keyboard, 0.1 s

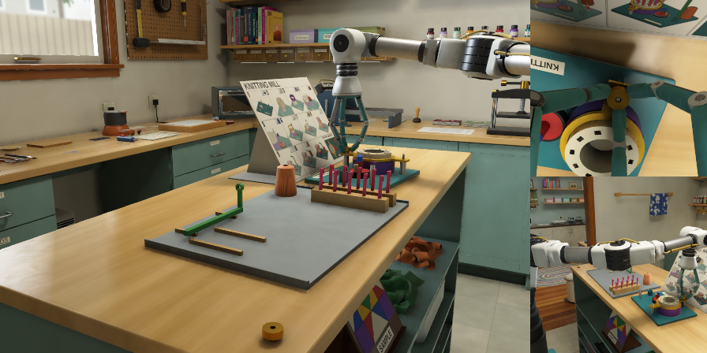R 234 238 1381, 3 100 -1, 80 -2 60, 18, tips 0 -16 199, 13 8 199, -13 8 199. Camera 311, 0 23 97, 100 1 0

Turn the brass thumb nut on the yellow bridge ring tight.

> e12 x15
